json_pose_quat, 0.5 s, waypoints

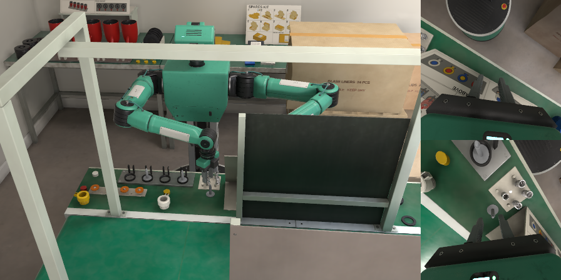R 543 102 99, 1 -1 -100, -87 50 -1, 35. L 423 370 101, -21 -9 -97, -38 93 -1, 35. Base. Camera 1988 274 1293, -82 -9 -56, -10 100 -2
{"right": {"position": [0.543, 0.102, 0.099], "rotation": [0.001, -0.500, 0.866, -0.007], "gripper": 0.035}, "left": {"position": [0.423, 0.370, 0.101], "rotation": [0.111, 0.191, -0.975, 0.026], "gripper": 0.035}, "base": [0.000, 0.000, 0.000]}

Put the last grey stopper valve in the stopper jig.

{"right": {"position": [0.543, 0.113, 0.090], "rotation": [0.004, -0.502, 0.865, -0.003]}, "left": {"position": [0.434, 0.553, 0.106], "rotation": [0.054, 0.290, -0.955, 0.018]}}
